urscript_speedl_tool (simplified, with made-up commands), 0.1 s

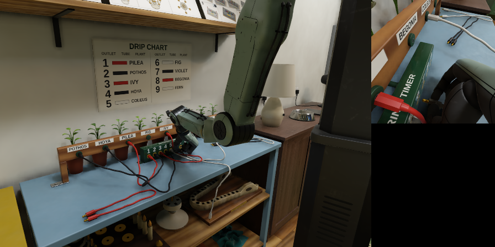R -24 467 1083, -41 89 22, 80 24 55, 0, tips 20 42 128, 25 67 131, 8 54 76, -13 52 67. Base. Camera 1263, 0 28 96, 100 -1 0

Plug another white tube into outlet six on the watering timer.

speedl(in_tool([0.020, -0.002, 0.013, 0.02, 0.04, 0.03]), a=5)
rq_move(255)
set_thumb([0.000, 0.000, 0.000])
set_index([0.000, 0.000, 0.000])
set_middle([0.000, 0.000, 0.000])
set_ring([0.000, 0.000, 0.000])
set_base([0.000, 0.000, 0.00])
